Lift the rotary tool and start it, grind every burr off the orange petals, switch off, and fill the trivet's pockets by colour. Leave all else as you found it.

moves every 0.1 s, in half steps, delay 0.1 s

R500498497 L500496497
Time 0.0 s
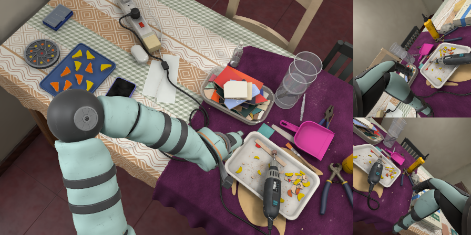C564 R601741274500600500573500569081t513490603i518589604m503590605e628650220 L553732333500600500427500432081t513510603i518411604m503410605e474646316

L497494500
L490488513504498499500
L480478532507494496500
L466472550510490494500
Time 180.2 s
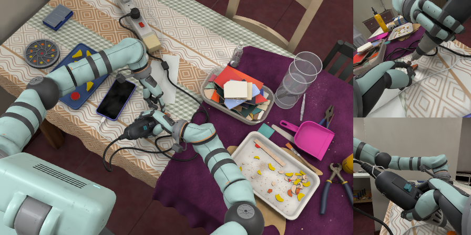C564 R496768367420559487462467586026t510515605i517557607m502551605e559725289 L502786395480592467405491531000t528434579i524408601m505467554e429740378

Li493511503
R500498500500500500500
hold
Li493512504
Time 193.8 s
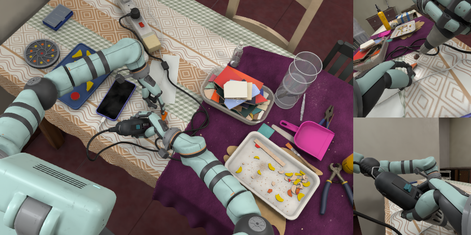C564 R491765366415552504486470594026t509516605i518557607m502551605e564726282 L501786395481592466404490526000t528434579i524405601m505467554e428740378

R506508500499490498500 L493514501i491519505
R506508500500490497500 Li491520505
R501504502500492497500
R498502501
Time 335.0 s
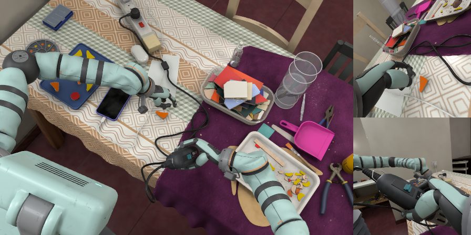C564 R524749336416547474462482591023t510517604i517556606m502549604e579705261 L511780390495599486414488450000t528434579i524408602m505467553e419720385

L505494496504482499500
hold
hold
hold
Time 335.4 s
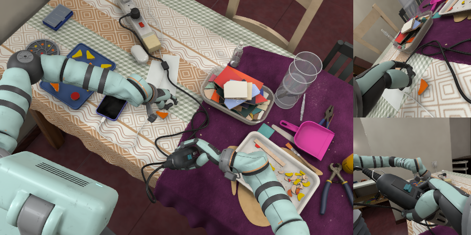C564 R524749336416547474462482591023t510517604i517556606m502549604e579705261 L512780389498599490425492434000t528434579i524408602m505467553e422719385

hold
hold
R497496497
hold
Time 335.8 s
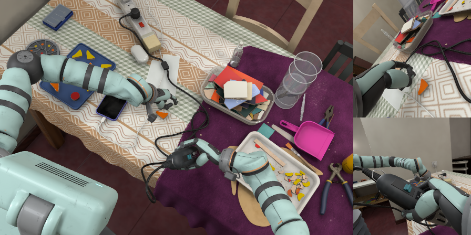C564 R524749336416547474462482591023t510517604i517556606m502549604e579705261 L512780389498599490425492434000t528434579i524408602m505467553e422719385

hold
L504496492507476499500
L508494485514454498500
L510492487514456498500
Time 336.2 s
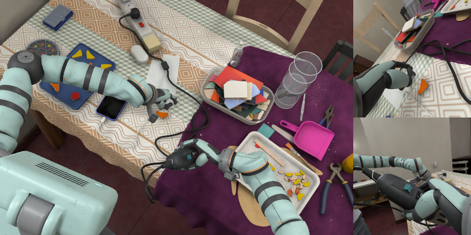C564 R524749336416547474462482591023t510517604i517556606m502549604e579705261 L512780388498600492430493429000t528434579i524408602m505467553e423720385

L507494489513468500500
L504496492507482499500
hold
hold
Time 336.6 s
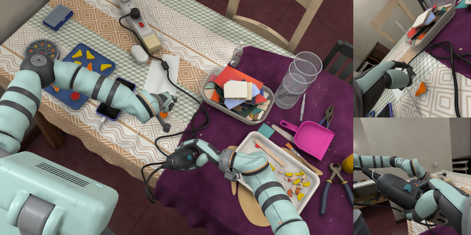C564 R524750336416547474462482591023t510517604i517556606m502549604e579705261 L514779387500600500450500413000t528434579i524408602m505467553e430721384

L497496500
hold
hold
L501498502500492500500
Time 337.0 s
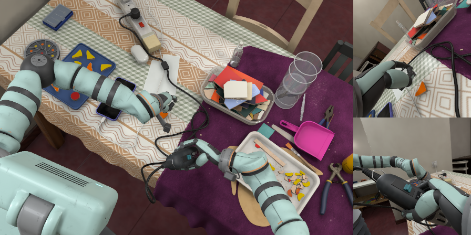C564 R524750336416547474462482591023t510517604i517556606m502549604e579705261 L514779387500600500450500413000t528434579i524408602m505467553e430721384

R497494497 L506498508500480500500
L513496515501466502500
L518496521501454502500
L517496520500456500500
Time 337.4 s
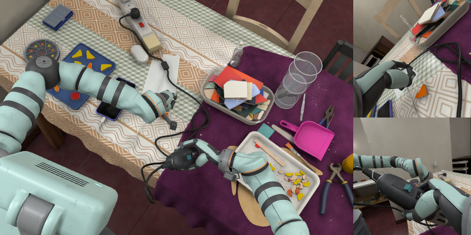C564 R524749335416547474462482591023t510517604i517556606m502549604e579705260 L516780389500600500463500407000t528434579i524408602m505467553e435721382

L514496514500466500500
L506496508502480499500
L501496502
hold
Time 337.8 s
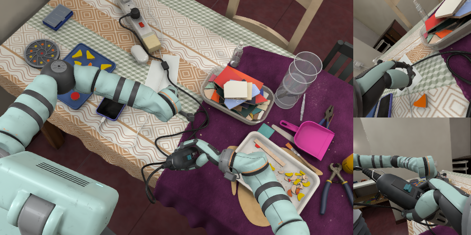C564 R524749335416547474462482591023t510517604i517556606m502549604e579705260 L519779393500600500488500401000t528434579i524408602m505467553e443722380

L497496497500500500500
hold
hold
hold
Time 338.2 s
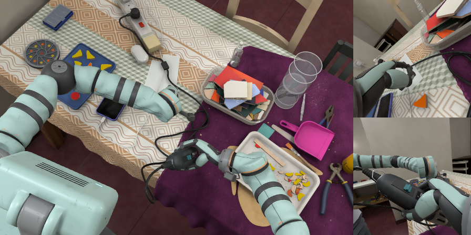C564 R524749335416547474462482591023t510517604i517556606m502549604e579705260 L519779393500600500489500401000t528434579i524408602m505467553e443722380

hold
hold
hold
hold
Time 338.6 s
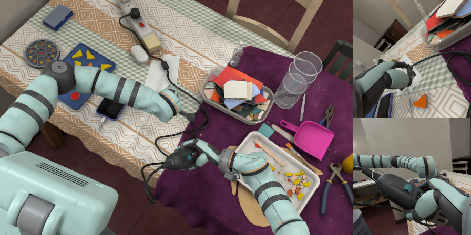C564 R524749335416547474462482591023t510517604i517556606m502549604e579705260 L519779393500600500489500401000t528434579i524408602m505467553e443722380

hold
hold
hold
hold
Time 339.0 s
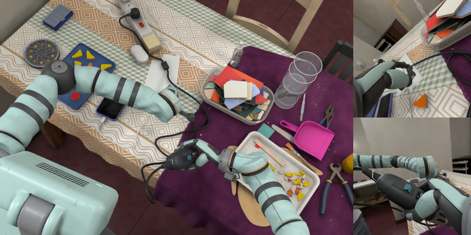C564 R524749335416547474462482591023t510517604i517556606m502549604e579705260 L519779393500600500489500401000t528434579i524408602m505467553e443722380

hold
hold
hold
hold
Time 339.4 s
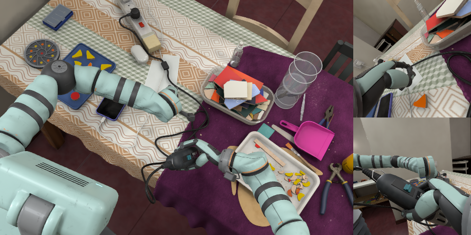C564 R524749335416547474462482591023t510517604i517556606m502549604e579705260 L519779393500600500489500401000t528434579i524408602m505467553e443722380

hold
hold
hold
hold
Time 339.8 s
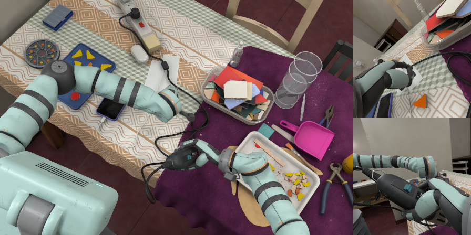C564 R524749335416547474462482591023t510517604i517556606m502549604e579705260 L519779393500600500489500401000t528434579i524408602m505467553e443722380

hold
hold
hold
Lt499502503i499500500
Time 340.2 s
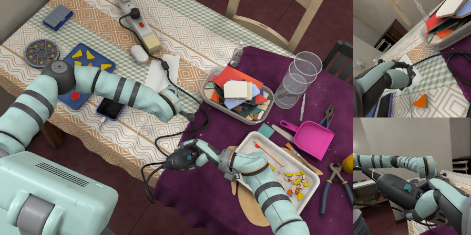C564 R524749335416547474462482591023t510517604i517556606m502549604e579705260 L519779393500600500489500401000t528434579i524408602m505467553e443722380

Lt498515515i496501501m500499502
Lt494541526i493502502m500499504
Lt490562522i492503502m501499506
Lt488557510i493503501m501498507
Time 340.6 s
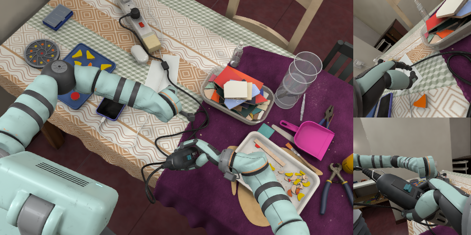C564 R524749335416547474462482591023t510517604i517556606m502549604e579705260 L519779393500600500489500401008t525458600i519408603m505466556e443722380

Lt490540499
Lt494521496m500498503
hold
Lt499503499i500501500
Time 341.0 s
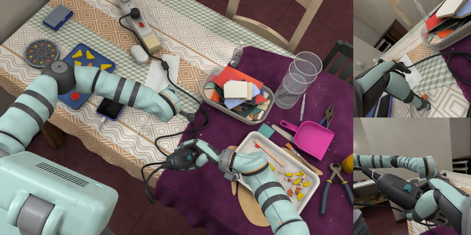C564 R524749335416547474462482591023t510517604i517556606m502549604e579705260 L519779393500600500489500401056t514506604i513412604m506464562e443722380

L495498497500504500500t499490501i499506501
L488500492500512500500t500483501i500511501
L480502486500522500500t500485501i500511500
L473504481500532500500t500487500
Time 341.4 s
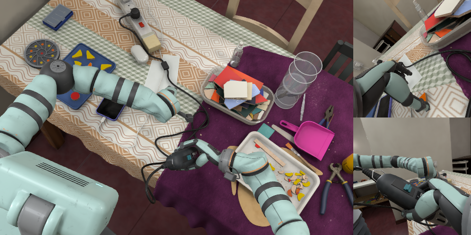C564 R524749335416547474462482591023t510517604i517556606m502549604e579705260 L518780392500600500483500402042t513497604i513422607m505463563e439722381

L473504481500532500500t500487500i500508499
L480502486500524500500t500487500i500511500e472498508
L488500489500514500500i500512500
Lt500498500i500511500
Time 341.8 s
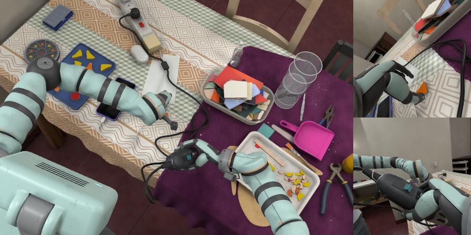C564 R524749335416547474462482591023t510517604i517556606m502549604e579705260 L513781388500600500463500407021t513483605i513434606m505463563e432722383

Lt500498500i500506500
Lt500496499i500505499
Lt501485496i501513496m500500498
Lt500499500i500503500m499500500
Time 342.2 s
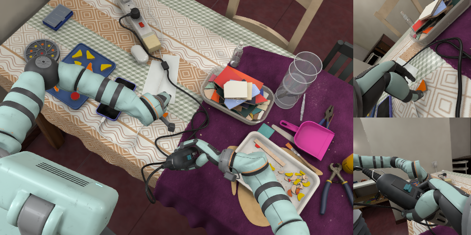C564 R524749335416547474462482591023t510517604i517556606m502549604e579705260 L513782388500600500462500408014t513480604i513442605m505463563e432722383

Lt501494499i501507499m500500499
L497496500t499507502i499493502m500500501
hold
L499496498
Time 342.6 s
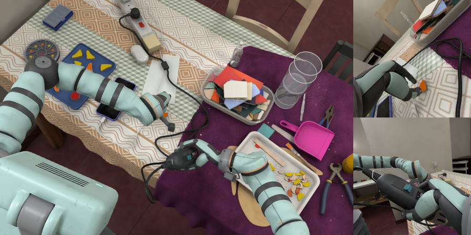C564 R524749335416547474462482591023t510517604i517556606m502549604e579705260 L513781388500600500462500408005t513474603i514449604m505464562e432722383

hold
L499496498
hold
L499502498
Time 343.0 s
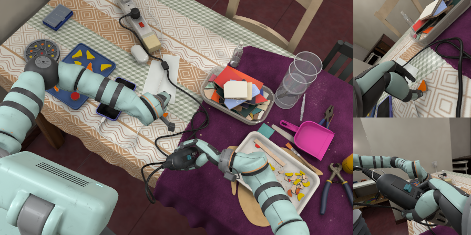C564 R524749335416547474462482591023t510517604i517556606m502549604e579705260 L513781388500600500462500408014t512479605i513442606m505463562e432722383

L497512500
L496518498499498498500
L497518497
L499514498502500499500
